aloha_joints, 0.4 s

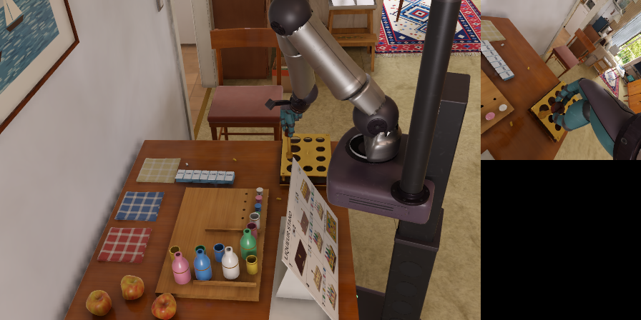R joints -15 39 -47 138 -18 -19 56, 363 -198 265, 0 0 -100, 59 -81 0, 23, tips 15 29 124, 23 66 125, 6 66 125, -10 43 56, -22 41 51. Torso joints 837. Base. Camera -72 1106 1200, 34 -72 -61, -92 -38 -7
[-0.266, 0.673, -0.813, 2.402, -0.314, -0.330, 0.977, 0.23, 0.015, 0.029, 0.124, 0.023, 0.066, 0.125, 0.006, 0.066, 0.125, -0.010, 0.043, 0.056, -0.022, 0.041, 0.051, 0.837, 0.000, 0.000, 0.000]

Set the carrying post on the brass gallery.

[0.177, 0.763, -0.684, 2.207, -0.488, -0.361, 0.998, 0.08, 0.016, 0.044, 0.120, 0.022, 0.058, 0.123, 0.007, 0.059, 0.122, -0.011, 0.042, 0.056, -0.022, 0.041, 0.051, 0.838, 0.000, 0.000, 0.000]
